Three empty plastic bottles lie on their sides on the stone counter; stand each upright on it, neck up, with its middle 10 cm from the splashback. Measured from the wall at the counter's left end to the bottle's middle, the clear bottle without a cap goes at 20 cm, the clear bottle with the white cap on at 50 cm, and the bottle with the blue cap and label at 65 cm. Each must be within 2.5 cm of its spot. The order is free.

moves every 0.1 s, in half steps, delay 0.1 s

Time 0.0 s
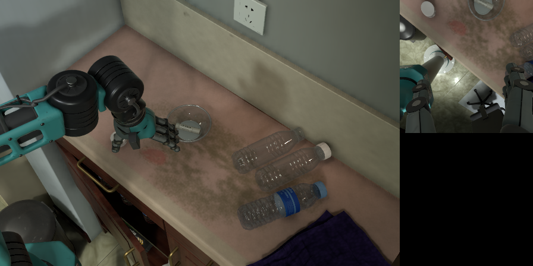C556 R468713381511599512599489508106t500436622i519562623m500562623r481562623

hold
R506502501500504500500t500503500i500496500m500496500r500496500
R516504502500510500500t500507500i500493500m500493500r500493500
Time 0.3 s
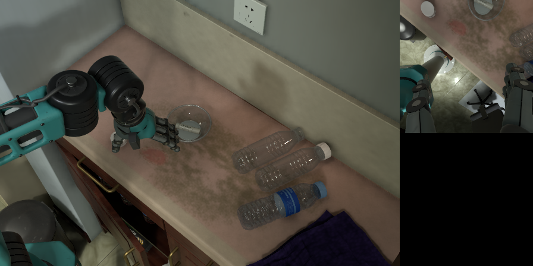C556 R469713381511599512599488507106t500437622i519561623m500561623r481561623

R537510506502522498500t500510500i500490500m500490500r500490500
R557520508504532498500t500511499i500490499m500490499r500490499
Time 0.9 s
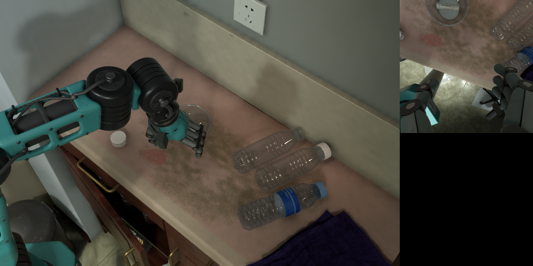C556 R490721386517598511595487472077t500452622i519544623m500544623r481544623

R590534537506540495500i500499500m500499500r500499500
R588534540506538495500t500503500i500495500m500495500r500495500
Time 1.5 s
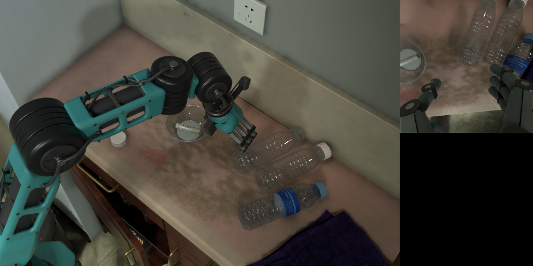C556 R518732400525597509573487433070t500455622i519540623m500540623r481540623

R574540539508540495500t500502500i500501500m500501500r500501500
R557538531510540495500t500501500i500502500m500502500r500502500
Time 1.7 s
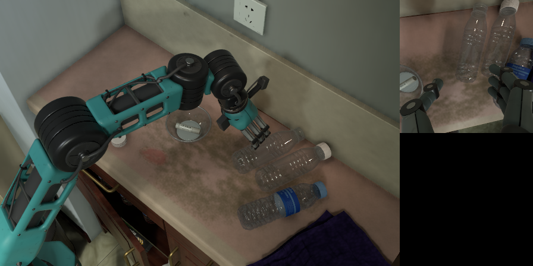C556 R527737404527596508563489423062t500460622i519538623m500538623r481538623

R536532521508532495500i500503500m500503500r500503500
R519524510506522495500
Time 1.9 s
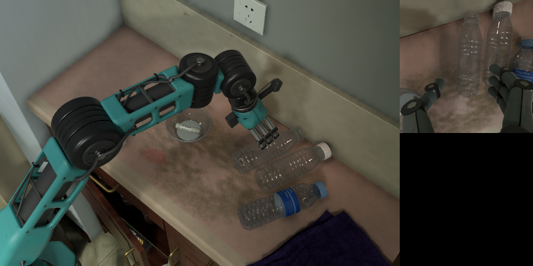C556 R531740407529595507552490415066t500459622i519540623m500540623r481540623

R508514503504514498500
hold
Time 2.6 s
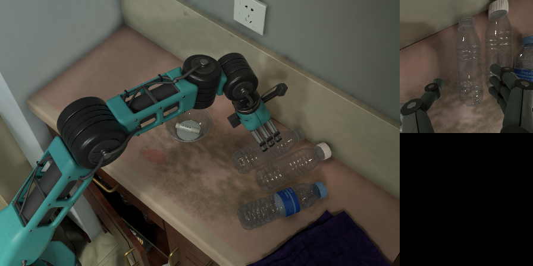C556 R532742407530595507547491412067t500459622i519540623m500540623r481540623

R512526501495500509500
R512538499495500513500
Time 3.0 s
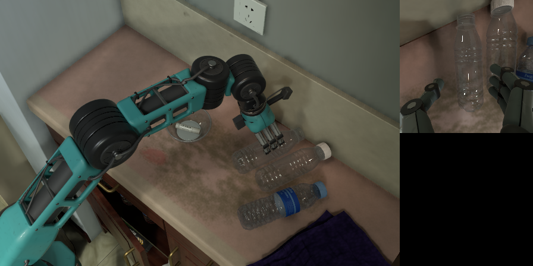C556 R535748407523597503547491412067t500459622i519540623m500540623r481540623

R500544500493502513500
R500536502493502513500t500502500i500498500m500498500r500498500
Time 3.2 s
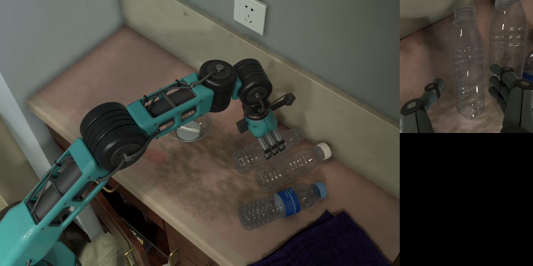C556 R535753407519598500547491412067t500459622i519540623m500540623r481540623

R498530504495500511500t500505500i500495500m500495500r500495500
R498524504497500506500
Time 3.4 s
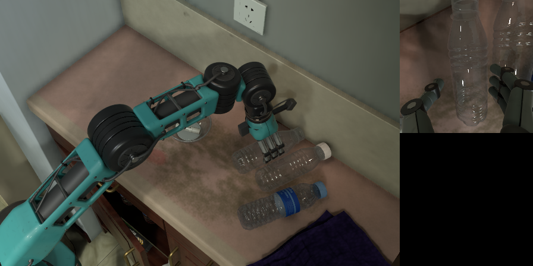C556 R535757407514599498546491412065t500459622i519540623m500540623r481540623

R498516504i500495500m500495500r500495500
R498510504498500502500i500499500m500495500r500495500
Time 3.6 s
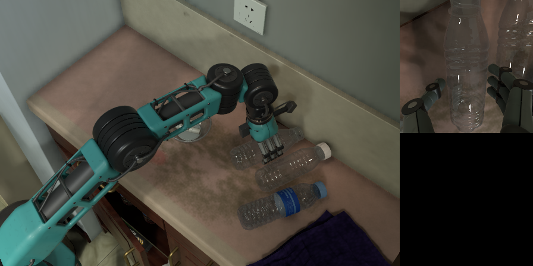C556 R535760408512599497547491412060t500462622i519537623m500537623r481536623

Rt500497500m500495500r500495500
Rt500499500i500499500m500499500r500499500
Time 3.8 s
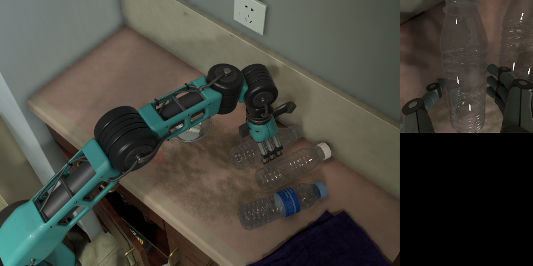C556 R534760408512599496547491412058t500462622i519536623m500535623r481535623

Rt500504500i500497500m500499500
Rt500507499
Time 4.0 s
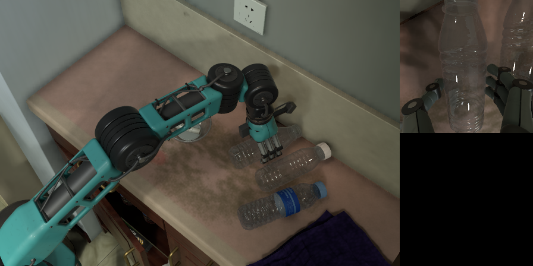C556 R534760408512599496547491412059t500460622i519536623m500534623r481534623

Rt500507499i500496500m500498500r500497500
Rm500497500r500496500
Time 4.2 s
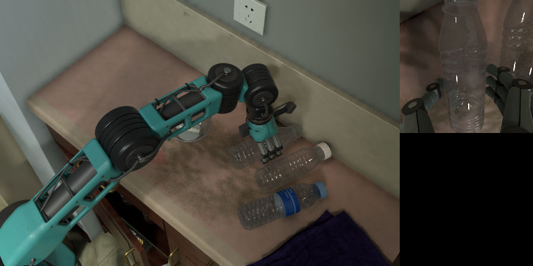C556 R534760408512599496547491412057t500462622i519535623m500535623r481534623

Ri500495500m500496500r500495500
R494490499t500505500
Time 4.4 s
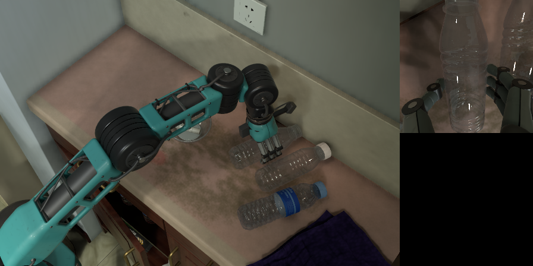C556 R534760408512599496547491412056t500463622i519535623m500534623r481534623

R486480497502500498500
R466464499503498494500
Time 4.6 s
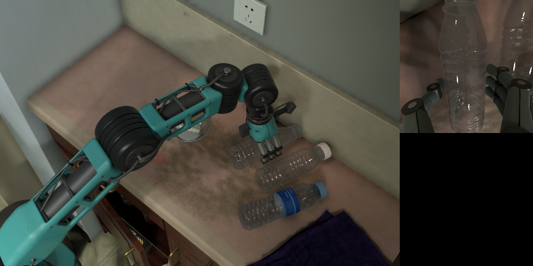C556 R533759408512599496547491412056t500463622i519534623m500533623r481533623

R444454503507494489500
R423448514512488481500
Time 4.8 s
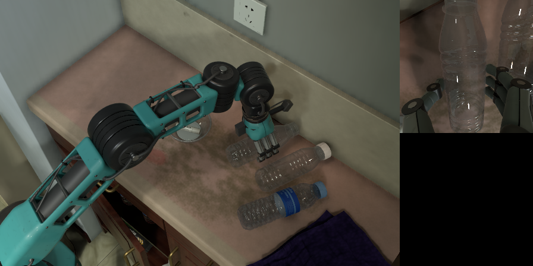C556 R529755408515599498547491412056t500462622i519533623m500533623r481533623

R410448523515486472500
R403448534519484470500
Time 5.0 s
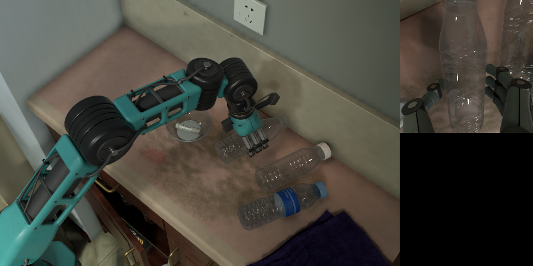C556 R521749410523597504551491414056t500463622i519533623m500533623r481533623

R406454541519484470500
R410458549519484472500
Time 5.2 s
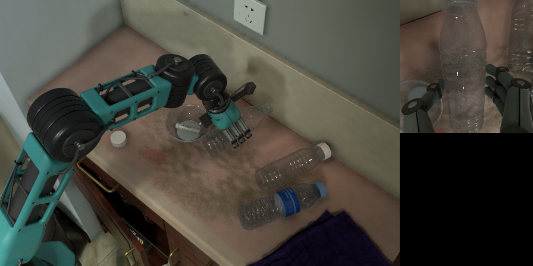C556 R511744413533593513555492417056t500463622i519533623m500533623r481532623

R415460555521484472500
R419462560522484474500
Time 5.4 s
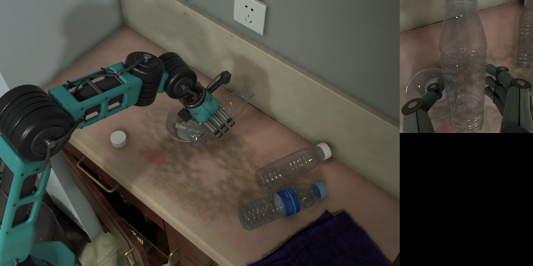C556 R501739419542588522559492419056t500463622i519533623m500533623r481532623

R422464566524482474500
R429466571524482474500
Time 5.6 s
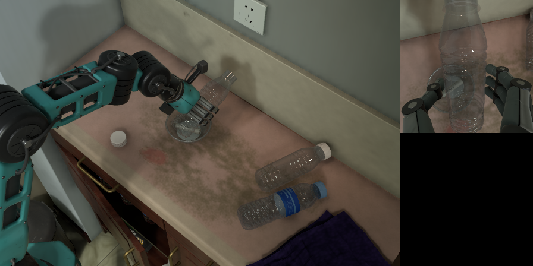C556 R493735426549581531563492423056t500463622i519533623m500533623r481532623

R431468577526484473500
R434474583526484475500
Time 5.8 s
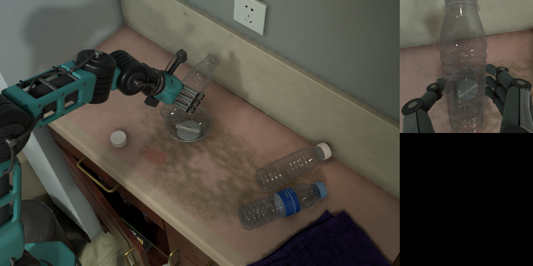C556 R485731434554573542567493426056t500463622i519533623m500533623r481532623

R438476584526484475500
R443482590528484475500
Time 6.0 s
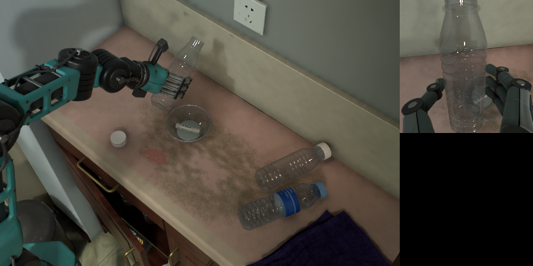C556 R478728443558563552571494429056t500463622i519533623m500533623r481532623

R447492594528484477500
R453504597528484477500
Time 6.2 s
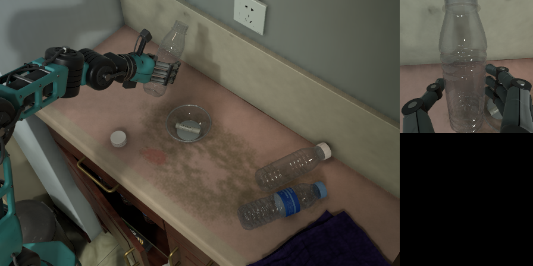C556 R472727453560552561574494433056t500463622i519533623m500533623r481532623

R457518597528484479500
R464542588530484479500
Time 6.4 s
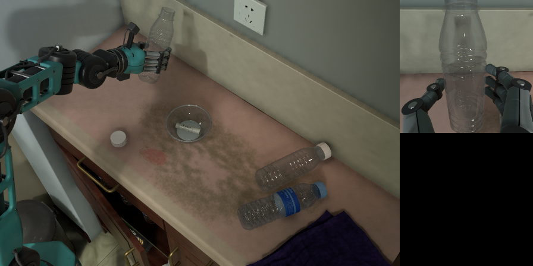C556 R467727463559541569577495437056t500463622i519533623m500533623r481532623

R473562573530484479500
R483572550530484481500
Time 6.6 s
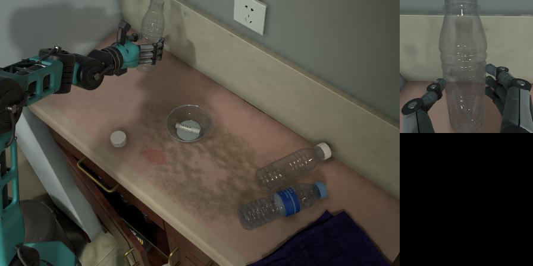C556 R463732472558528576580496441056t500463622i519533623m500533623r481532623

R492566525530484483500
R499548508525488486500
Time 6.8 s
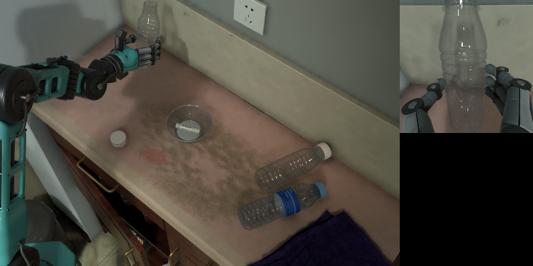C556 R461740477555516582583497445056t500463622i519533623m500533623r481532623

R500530502519492490500
R498514500
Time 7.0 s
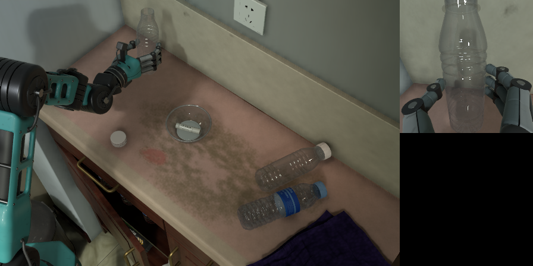C556 R461744478552507585585497448056t500463622i519533623m500533623r481532623

R500504500
hold
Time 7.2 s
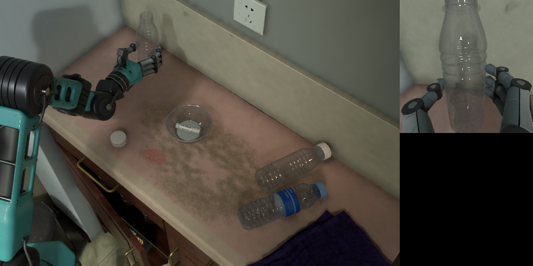C556 R461745478551504586586498449056t500463622i519533623m500533623r481532623

hold
hold
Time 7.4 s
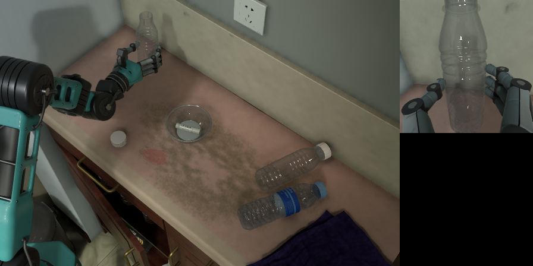C556 R461745478551504586586498449056t500463622i519533623m500533623r481532623

R500504500
R500508500
R500510500
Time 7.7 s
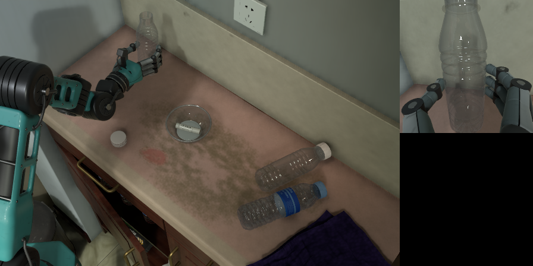C556 R461746478551504586586498449056t500463622i519533623m500533623r481532623

R500508500
R500508500
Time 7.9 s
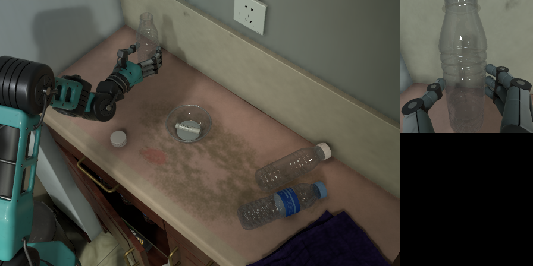C556 R461747478551504586586498449056t500463622i519533623m500533623r481532623

R500508500
R500508500
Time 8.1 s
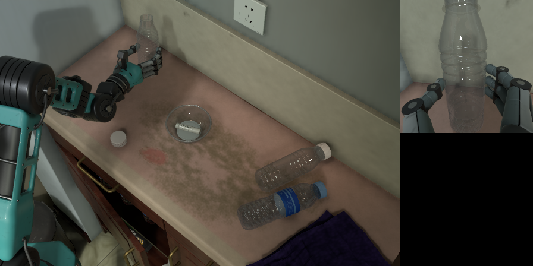C556 R461748478551504586586498449056t500463622i519533623m500533623r481532623

R500506500
R500506500
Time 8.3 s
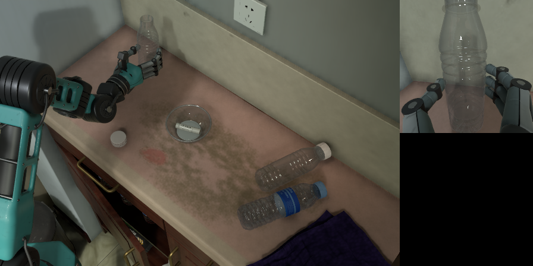C556 R461748478551504586586498449056t500463622i519533623m500533623r481532623

hold
R500500500
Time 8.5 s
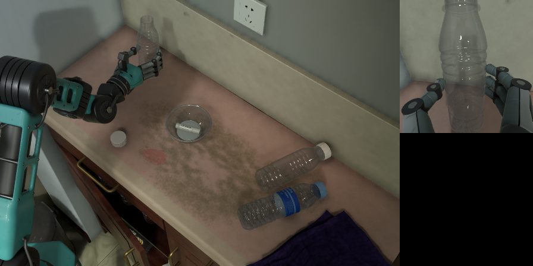C556 R461749478551504586586498449056t500463622i519533623m500533623r481532623

hold
hold
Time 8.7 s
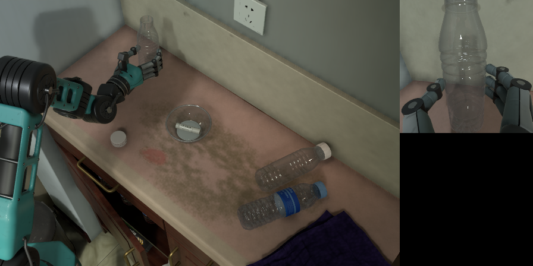C556 R461749478551504586586498449056t500463622i519533623m500533623r481532623

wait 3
R496502496
R493502493
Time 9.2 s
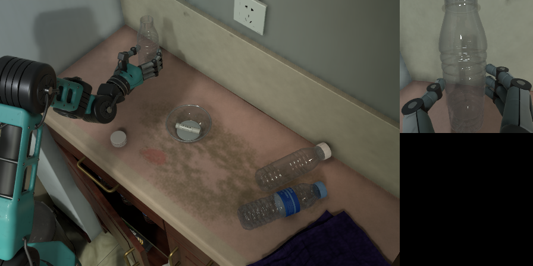C556 R461749477551504586586498449056t500463622i519533623m500533623r481532623

R493504491
R495504490
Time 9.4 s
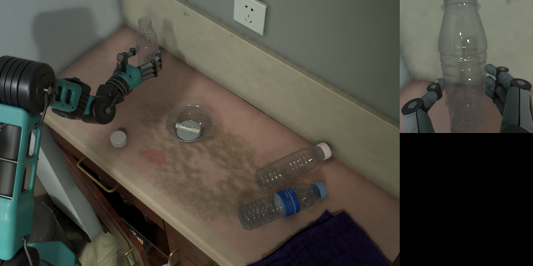C556 R460749476551504586586498449055t500463622i519533623m500533623r481532623

R495502492
hold
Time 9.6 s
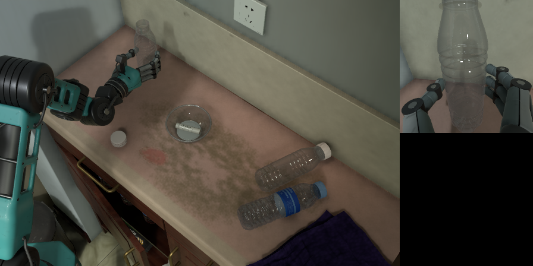C556 R460749475551504586586498449055t500463622i519533623m500533623r481532623

R500500500
hold
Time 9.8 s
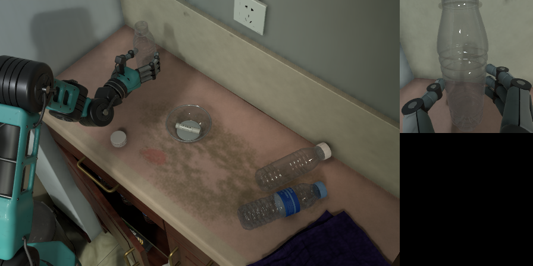C556 R460749475551504586586498449055t500463622i519533623m500533623r481532623

Rt500505500i500498500m500498500r500498500
Rt500502500i500499500m500499500r500499500
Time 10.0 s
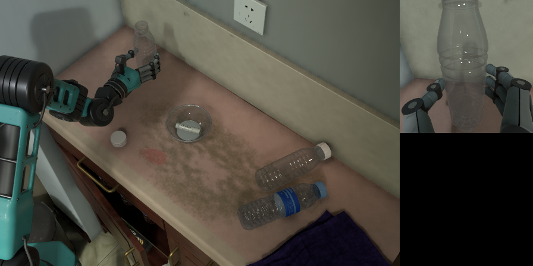C556 R460749475551504586586498449056t500463622i519533623m500533623r481532623

R500500500500502498500t500499500i500501500m500501500r500501500
hold
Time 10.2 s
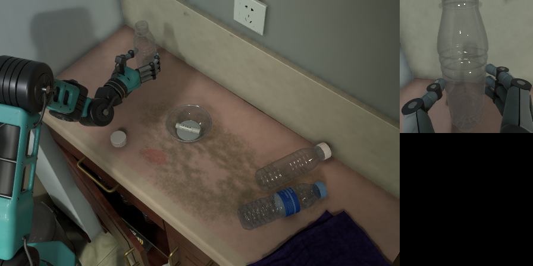C556 R460749475552504585586497448057t500462622i519534623m500533623r481533623

Rt500499500i500501500m500501500r500501500
Rt500499500i500501500m500502500r500502500
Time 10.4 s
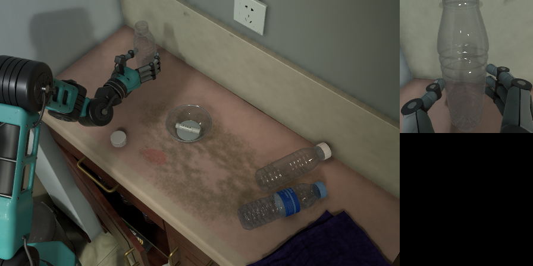C556 R460749475552503585585497448058t500461622i519535623m500534623r481534623

R500500500500500502500t500497500i500503500m500503500r500503500
R498498496496502504500t500493500i500507500m500508500r500508500
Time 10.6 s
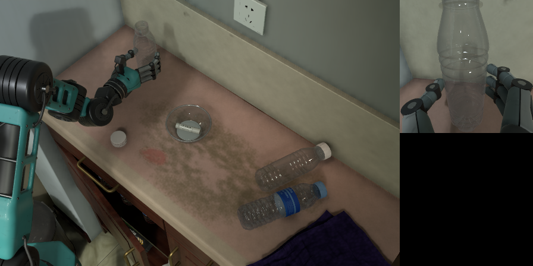C556 R460749475552504585585498448060t500460622i519536623m500535623r481535623

R495496490491502507500t500491500i500510500m500510500r500511500
R490494483481502510500t500494500
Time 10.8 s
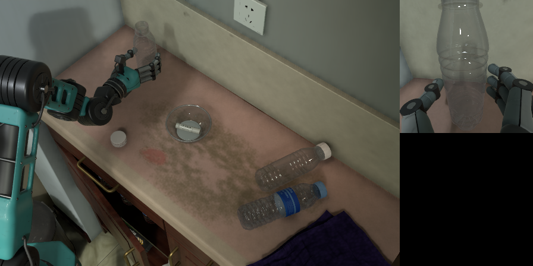C556 R459749474553507585585498447070t500456622i519541623m500541624r481540624

R488490475475502514500t500497500
R483486468473502517500
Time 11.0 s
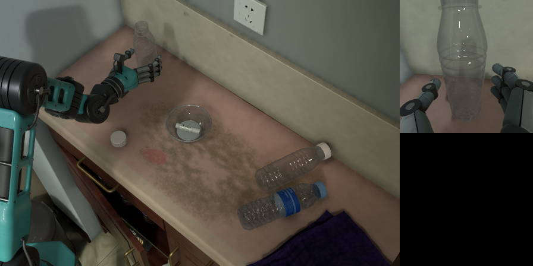C556 R458748472553517583585497447076t500454622i519545623m500544623r481545624

R482484462474502519500
R486480461474502519500
